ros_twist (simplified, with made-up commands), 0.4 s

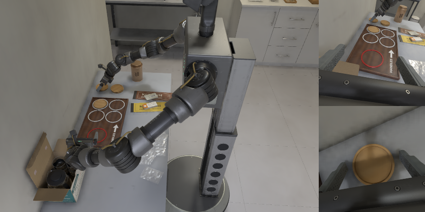R 698 -417 23, 55 -9 -83, -17 -99 0, 110. L 609 201 194, 15 -93 -33, -99 -14 -7, 110. Base. Camera 176 1029 1175, 5 -74 -67, -100 -8 1

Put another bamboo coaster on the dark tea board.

right_twist: {linear: {x: 0.005, y: -0.001, z: -0.007}, angular: {x: 0.00, y: 0.00, z: 0.01}}
right_gripper: {position: 0.110}
left_twist: {linear: {x: 0.000, y: 0.000, z: 0.000}, angular: {x: 0.00, y: 0.00, z: 0.00}}
left_gripper: {position: 0.110}
cmd_vel: {linear: {x: 0.000, y: 0.000}, angular: {z: 0.000}}
